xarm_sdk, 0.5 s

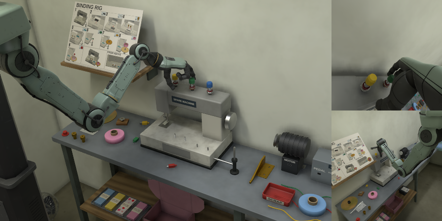R 713 -268 324, 18 -19 -97, 65 -72 26, 54, tips 20 9 148, 20 111 149, 8 52 90, -13 49 79. Base. Camera -792 -1057 1205, 74 44 -52, 46 -88 -9
arm.set_servo_cartesian([712.7, -268.3, 323.9, 165.0, -0.2, 42.2])
arm.set_gripper_position(397)
arm.move_thumb(19.7, 8.9, 148.4)
arm.move_index(20.5, 111.1, 149.4)
arm.move_middle(7.8, 52.4, 89.5)
arm.move_ring(-13.5, 48.6, 79.2)
base.move(0.0, 0.0, 0.0)

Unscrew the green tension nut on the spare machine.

arm.set_servo_cartesian([689.8, -262.5, 324.3, 165.0, -0.1, 42.1])
arm.set_gripper_position(352)
arm.move_thumb(19.5, 8.9, 148.4)
arm.move_index(19.2, 98.5, 149.7)
arm.move_middle(7.9, 52.4, 89.6)
arm.move_ring(-13.5, 48.6, 79.3)
base.move(0.1, 0.0, 0.1)
